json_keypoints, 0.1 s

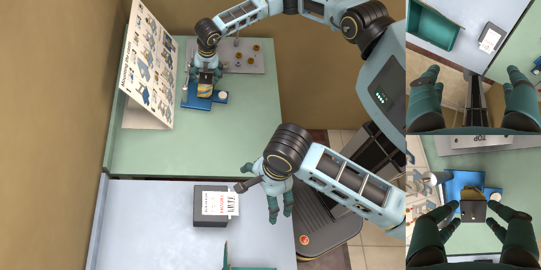R 406 -494 124, 0 1 -100, -86 51 0, 48, tips 19 -32 130, 19 32 131, -19 32 131, -19 -32 131. L 519 32 386, 0 0 -100, 0 -100 0, 112, tips 19 66 131, 19 -66 131, -19 -66 131, -19 66 131. Camera 774 197 1139, -22 -42 -88, -90 43 2
{"right": {"points": [405.2, -494.2, 244.3, 434.8, -511.1, 124.3, 376.3, -475.9, 124.4], "thumb": [18.8, -32.2, 130.5], "index": [18.6, 32.3, 131.0], "middle": [-18.6, 32.1, 131.1], "ring": [-18.6, -32.2, 130.9]}, "left": {"points": [519.6, 31.8, 505.5, 519.4, -33.8, 385.4, 519.4, 97.9, 385.7], "thumb": [18.6, 66.1, 131.0], "index": [18.6, -66.1, 131.0], "middle": [-18.6, -66.1, 131.0], "ring": [-18.6, 66.1, 131.0]}}

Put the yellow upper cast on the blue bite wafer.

{"right": {"points": [405.1, -493.8, 273.2, 440.3, -514.1, 153.2, 370.5, -472.4, 153.3], "thumb": [18.9, -38.9, 130.5], "index": [18.6, 38.3, 131.1], "middle": [-18.6, 39.1, 131.1], "ring": [-18.6, -39.2, 131.0]}, "left": {"points": [519.4, 31.9, 505.6, 519.3, -33.8, 385.5, 519.1, 97.9, 385.7]}}
